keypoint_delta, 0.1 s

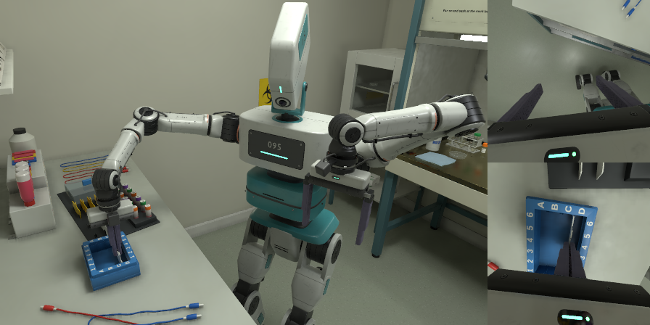R -399 732 924, 0 100 0, 86 0 51, 2. L 227 501 729, 0 100 0, -83 0 56, 128. Base. Camera 781, 1 41 91, 100 -2 0

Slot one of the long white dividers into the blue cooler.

R500500500488500492512500507 L500500500 B500500500
